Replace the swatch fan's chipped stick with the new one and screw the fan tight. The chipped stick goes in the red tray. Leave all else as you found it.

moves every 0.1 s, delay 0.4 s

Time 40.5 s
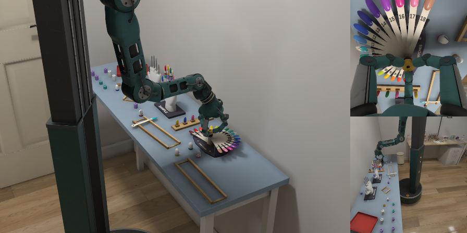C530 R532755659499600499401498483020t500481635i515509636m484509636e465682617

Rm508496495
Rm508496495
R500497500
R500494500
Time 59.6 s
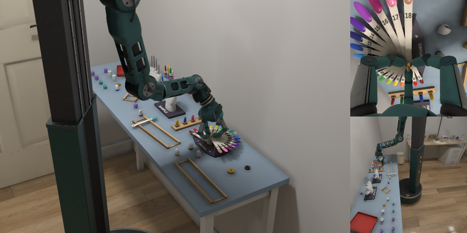C530 R533759659500600500403500522019t500482636i516509636m485509637e469681621

Ri498499498
hold
hold
hold
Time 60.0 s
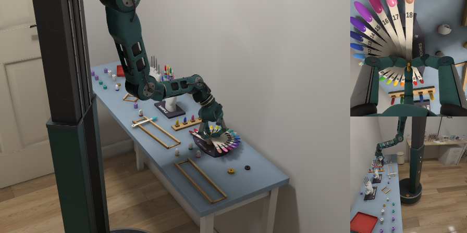C530 R533759659500600500403500522011t500486637i513508637m489506638e469681621

hold
R500496499
R500492499
R500486499
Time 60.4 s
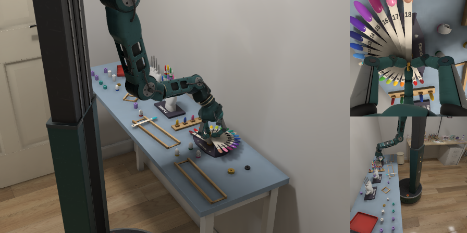C530 R533759659500600500403500522012t500486637i513508636m489506636e469681621

R500482500
R500483500m501499499
R500487498500501500500
R502491484500509500500t500505500i497498501m504498500
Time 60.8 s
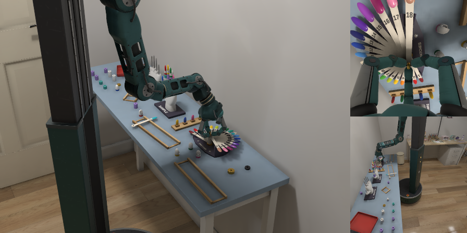C530 R533757659500600500403500522012t500486637i513508636m489507636e468682620

R504494468500518500500
R505497453500527500500i497498501
R505499443500532501500t500505500i496498500m504498500
R506500440499533501500i496498500m504498500
